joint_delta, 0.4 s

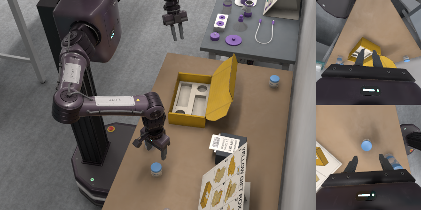R joints 109 79 -127 111 -72 -3 58, 383 -390 132, 0 1 -100, -88 47 1, 65. L joints 87 97 -99 136 -55 3 69, 357 244 196, 24 -42 -88, 85 52 -2, 24. Torso joints 792. Base. Camera 662 -1289 1456, -18 64 -74, 98 21 -6

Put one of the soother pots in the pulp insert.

R385493528448577473468500 L466500534501503502502500 B500500500
